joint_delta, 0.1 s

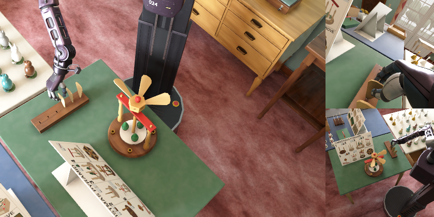R joints 60 64 -104 98 19 -41 114, 480 -300 119, 10 25 -96, 86 -50 -5, 14, tips 13 26 105, 20 52 105, 5 53 106, -8 34 55, -17 33 50. Torso joints 812. Base. Camera 1077 161 1284, -51 -2 -86, -28 95 14

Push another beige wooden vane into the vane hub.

R500500501500500498500493t500506500i500495500m500494500l500500500 B500500500
